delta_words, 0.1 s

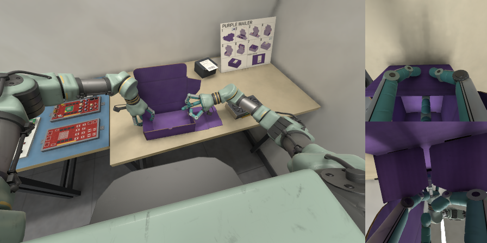R 9 540 453, -94 31 -13, -9 -59 -80, 10, tips 0 0 146, 17 10 108, -17 9 108. L -201 582 411, 7 100 1, -65 3 76, 32, tips 0 16 143, 17 -12 144, -31 -19 147. Base. Head -13 55. Camera 628, 0 82 57, 100 0 0

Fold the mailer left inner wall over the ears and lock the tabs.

R down 6 tipaway 0 open 3t500495502i501499501m500500500 L right 1 away 1 open 5t500512506i503500503m501501500 B500500500 E501500
